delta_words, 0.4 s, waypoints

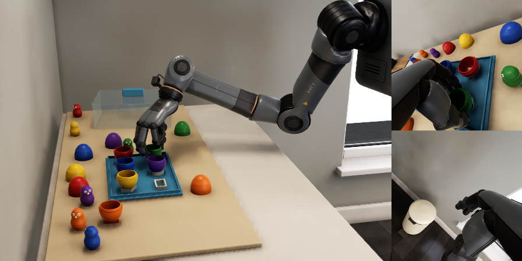R 609 396 1736, 0 100 0, -36 0 93, 96, tips 17 -13 122, 29 106 123, 6 107 125, -18 107 121. L -118 510 1260, 1 100 0, 62 0 79, 43, tips 17 -15 124, 26 -75 125, 6 -75 124, -14 -42 56. Base. Camera 1386, 0 34 94, 100 1 0

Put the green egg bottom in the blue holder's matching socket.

R right 0t500500500i500500500r500500500 L down 1 tipaway 0 open 8t500505500i501494500m500494500r500500502 B500500500
